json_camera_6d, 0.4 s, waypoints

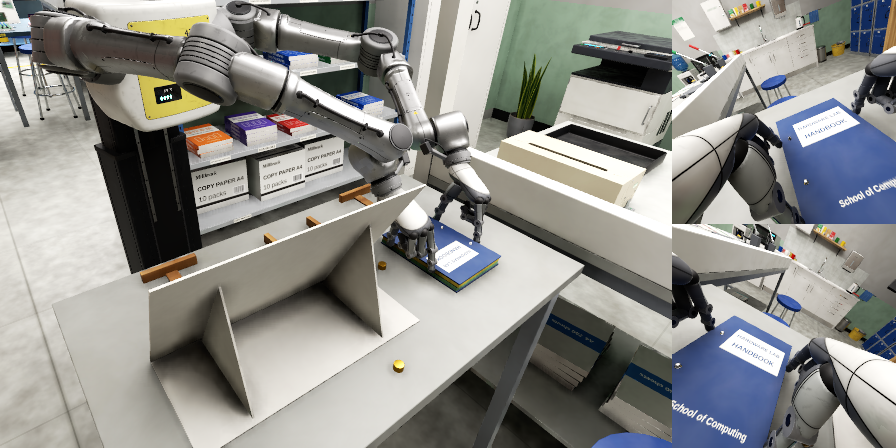R 163 62 897, 7 80 60, 60 45 -66, 69, tips 9 -9 132, 17 105 136, 7 47 81, -11 43 72. L 284 9 988, -22 90 37, -69 -42 59, 70, tips 9 9 132, 16 -106 136, 6 -47 81, -11 -43 71. Base. Camera 565, 4 -84 -55
{"right": {"position": [0.163, 0.062, 0.897], "rotation": [0.799, -0.407, 0.443, 0.597, 0.449, -0.665], "gripper": 0.069, "thumb": [0.009, -0.009, 0.132], "index": [0.017, 0.105, 0.136], "middle": [0.007, 0.047, 0.081], "ring": [-0.011, 0.043, 0.072]}, "left": {"position": [0.284, 0.009, 0.988], "rotation": [-0.689, 0.125, -0.714, -0.690, -0.415, 0.593], "gripper": 0.070, "thumb": [0.009, 0.009, 0.132], "index": [0.016, -0.106, 0.136], "middle": [0.006, -0.047, 0.081], "ring": [-0.011, -0.043, 0.071]}, "base": [0.000, 0.000, 0.000]}

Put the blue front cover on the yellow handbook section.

{"right": {"position": [0.157, 0.063, 0.894], "rotation": [0.800, -0.411, 0.438, 0.595, 0.449, -0.666], "gripper": 0.064, "thumb": [0.010, -0.005, 0.134], "index": [0.020, 0.102, 0.137], "middle": [0.006, 0.047, 0.081], "ring": [-0.010, 0.043, 0.071]}, "left": {"position": [0.288, 0.007, 0.991], "rotation": [-0.692, 0.118, -0.712, -0.685, -0.418, 0.596], "gripper": 0.063, "thumb": [0.009, 0.006, 0.133], "index": [0.020, -0.099, 0.138], "middle": [0.006, -0.047, 0.081], "ring": [-0.010, -0.043, 0.071]}, "base": [0.000, 0.000, 0.000]}
